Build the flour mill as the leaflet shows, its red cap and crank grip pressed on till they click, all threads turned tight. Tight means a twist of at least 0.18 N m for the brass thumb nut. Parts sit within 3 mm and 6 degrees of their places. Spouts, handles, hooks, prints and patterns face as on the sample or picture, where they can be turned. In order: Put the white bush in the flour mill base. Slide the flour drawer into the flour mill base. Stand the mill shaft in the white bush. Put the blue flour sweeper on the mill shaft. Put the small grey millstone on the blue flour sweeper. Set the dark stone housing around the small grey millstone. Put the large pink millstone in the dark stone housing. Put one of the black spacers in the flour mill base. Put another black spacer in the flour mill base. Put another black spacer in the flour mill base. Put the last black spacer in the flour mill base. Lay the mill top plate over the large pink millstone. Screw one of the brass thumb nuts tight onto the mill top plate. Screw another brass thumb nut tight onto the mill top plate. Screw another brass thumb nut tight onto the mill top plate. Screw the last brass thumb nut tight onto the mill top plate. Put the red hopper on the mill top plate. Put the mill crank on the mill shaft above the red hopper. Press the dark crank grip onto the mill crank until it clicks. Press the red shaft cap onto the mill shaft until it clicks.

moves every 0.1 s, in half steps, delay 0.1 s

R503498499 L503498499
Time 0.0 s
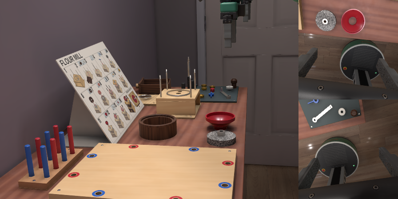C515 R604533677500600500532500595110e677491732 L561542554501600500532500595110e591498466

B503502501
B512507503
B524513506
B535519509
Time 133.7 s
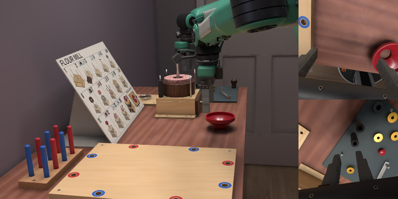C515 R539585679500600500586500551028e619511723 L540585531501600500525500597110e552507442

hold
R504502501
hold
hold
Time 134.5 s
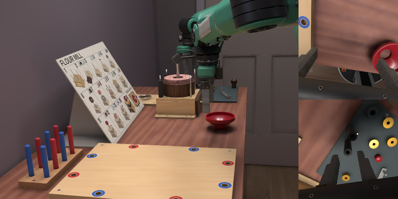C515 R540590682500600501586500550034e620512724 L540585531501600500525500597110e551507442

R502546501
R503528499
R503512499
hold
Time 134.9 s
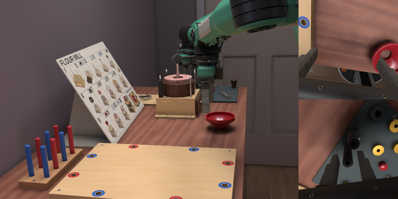C515 R540599682500600500586500551034e619516723 L539585531501600500525500597110e551507442

hold
hold
R501498498500500500466
hold
hold
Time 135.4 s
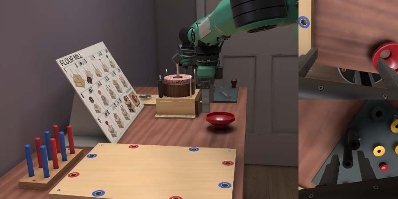C515 R540600682500600501586500551033e619516723 L539585531501600500525500597110e551507442

hold
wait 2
R502488501
R502474501
R503452499
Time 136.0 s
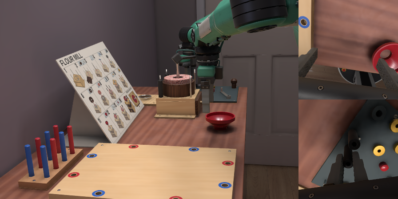C515 R540599682500600501586500551017e619516723 L539585531501600500525500597110e551507442

R501430496
R501412492e506468502
R500402485500498500500e501462498
R498408462500496500500e484462492
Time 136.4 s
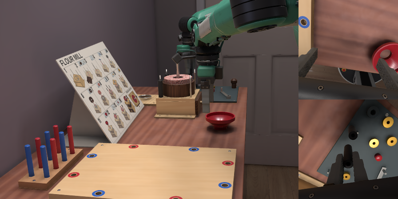C515 R540586681500600501586500551017e621511724 L540585531501600500525500597110e551506442

R496418438500494500500
R493428420500494500500
R495448410
R491456404500496500500
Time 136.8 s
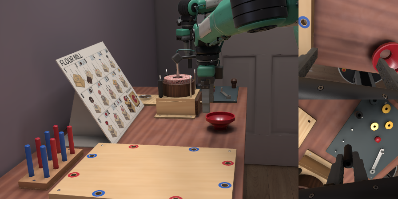C515 R539568670499600501584500554017e616504722 L540585531501600500525500597110e552507442

R492462400500494500500
R493470398498494499500e434478459
R493476398498494499500e429480451
R491480398500494500500e429482446
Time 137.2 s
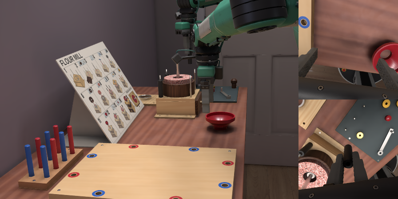C515 R537560649500600501582500557017e603499714 L539585531501600500525500597110e551507442

R491482398e430484442
R492486396500496500500e432486439
R492488396498494499500e432488432
R492492396499494502500
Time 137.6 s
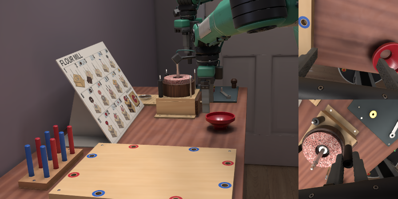C515 R535557627500600501580499559017e588495702 L539585531501600500525500597110e551507442

R493494398499494502500
R494500407
R495504425498496499500
R498506450498496499500
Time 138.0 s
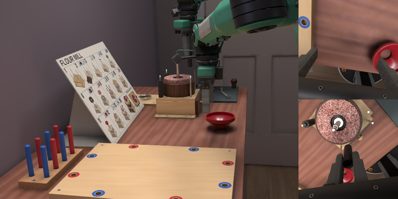C515 R533556605500600501578499563017e576494687 L539585531501600500525500597110e551507442

R500506472499496502500
R502502490499498502500
R503500499
hold
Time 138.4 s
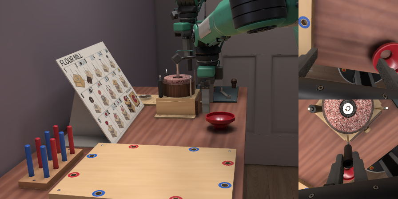C515 R532557597500600500576500564017e572495681 L539585531501600500525500597110e551507442

hold
hold
R502506501
R504516501
R503522503
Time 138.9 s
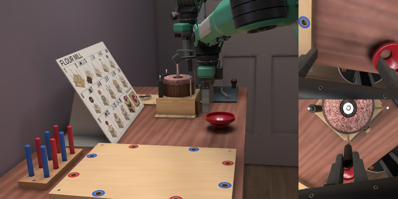C515 R532559597500600500576500564017e572495681 L539585531501600500525500597110e552507442

R503522503
R503516503
R502510501
R502504501498500499500
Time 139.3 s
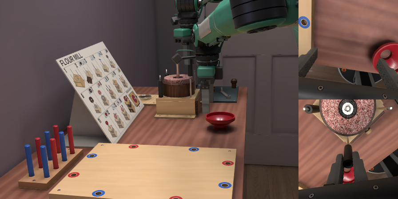C515 R532563598500600500576500564017e571498681 L539585531501600500525500597110e552507442

hold
hold
R504510501
R504524501
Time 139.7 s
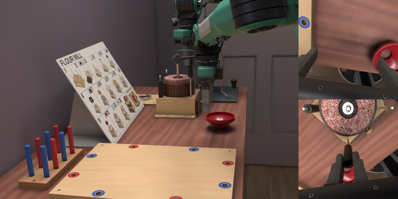C515 R532564598500600500576500564017e571498682 L539585531501600500525500597110e552507442

R502546501e495518496
R502562501e492528493
R504568501
R504566501
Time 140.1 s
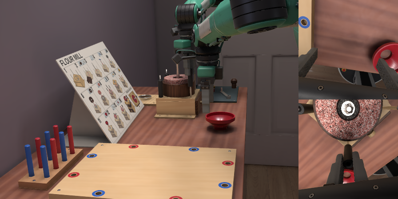C515 R532574598501600500576500564017e570502681 L539585531501600500525500597110e552507442

R504548501
R502526501
R504510501
hold
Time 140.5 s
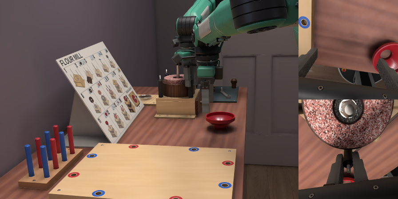C515 R532583598500600500576500564017e569508681 L539585531501600500525500597110e552507442

hold
hold
R502498501
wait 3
R502498501499500502512
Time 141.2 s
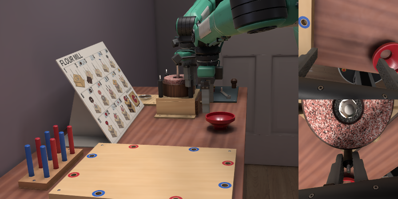C515 R532583598501600500576500565017e569508681 L539585531501600500525500597110e552507442

hold
R504498501500500500500
hold
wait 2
R501488503
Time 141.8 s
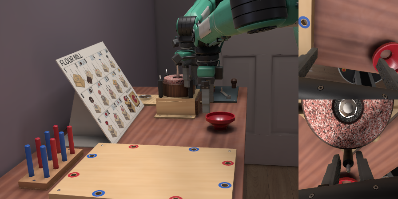C515 R532583598500600500576500565029e569508681 L539585531501600500525500597110e552507442

R501476503
R504450501
R503432503500498500500
R504434512502490501500
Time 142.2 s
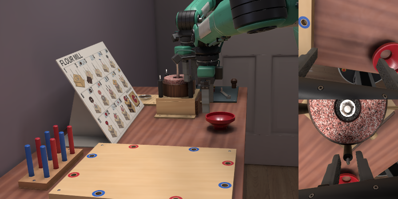C515 R532576598500600499576500565029e570506681 L539585531501600500525500597110e552507442

R504452527500480500500
R505472558500472500500
R509486587500466500500
R511498603500464500500e553502568
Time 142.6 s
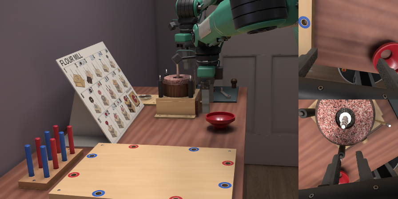C515 R532567606500600500565500576029e574501687 L539585531501600500525500597110e552507442

R512506610500464500500e560508571
R512510612500466500500e566510571
R512514610500468500500
R510516610500468500500
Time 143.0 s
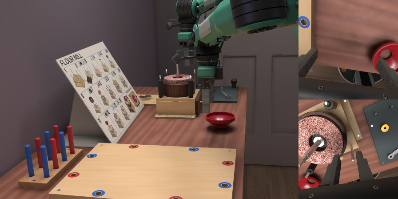C515 R534569629500600500543500590029e587502702 L539585531501600500525500597110e552507442

R510520610502468501500
R510522610502470501500
R512524606500470500500e562510539
R509528607500468500500
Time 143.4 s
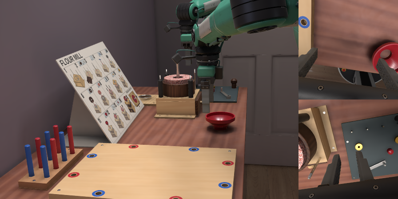C515 R536574653500600500522500598029e602506714 L539585531501600500525500597110e552507442

R508528604502468501500
R510534605502470501500
R510536601500470500500
R510536590500472500500
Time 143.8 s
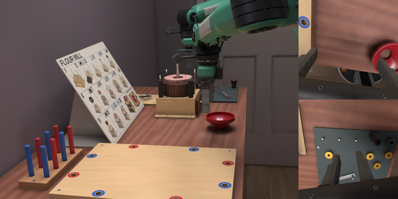C515 R538581675500600500499500600029e616509722 L539585531501600500525500597110e552507442

R508532576500476500500
R505524552502482501500
R505514532502490501500
R501504513
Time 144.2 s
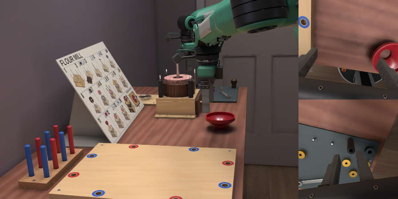C515 R539587689500600500483500599029e623512725 L540585531501600500525500597110e552507442

R501500503500498500500
Re494494498
hold
hold
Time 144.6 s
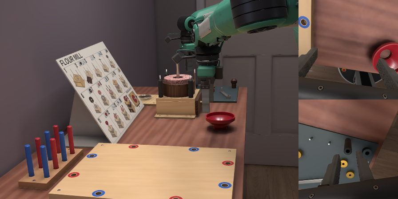C515 R539588691500600500482500598029e624512725 L539585531501600500525500597110e552507442

R503498499
hold
R503504499500500500506
R503514499
R502530501
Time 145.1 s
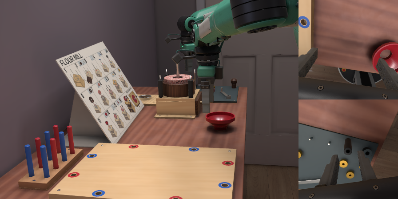C515 R540589691500600500482500598035e624512725 L540585531501600500525500597110e552507442

R500546500
R503550499
R503538497
R503520499
